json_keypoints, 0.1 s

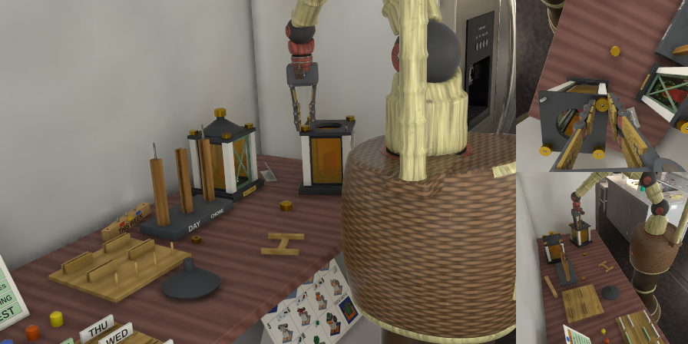R 588 -386 225, 0 -1 -100, 86 51 0, 25. Base. Camera -476 1175 697, 60 -74 -31, -79 -61 -7
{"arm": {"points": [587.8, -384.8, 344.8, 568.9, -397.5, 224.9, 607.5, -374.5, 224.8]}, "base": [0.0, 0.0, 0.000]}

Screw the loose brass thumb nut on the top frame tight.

{"arm": {"points": [587.2, -384.2, 344.0, 571.0, -385.2, 224.0, 603.8, -383.6, 224.0]}, "base": [0.1, 0.1, 0.000]}
